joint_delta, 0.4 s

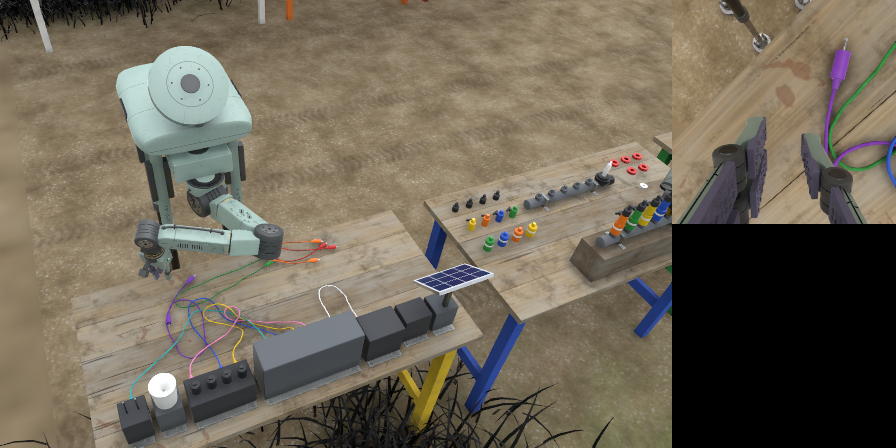R joints -22 100 70 131 -121 -99 111, 423 -218 910, -17 9 -98, 70 72 -6, 26. Torso joints 598. Base. Camera 1719 -301 2399, -62 35 -71, 42 90 7

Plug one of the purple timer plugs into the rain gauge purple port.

R513516506501492497605500 B500500500
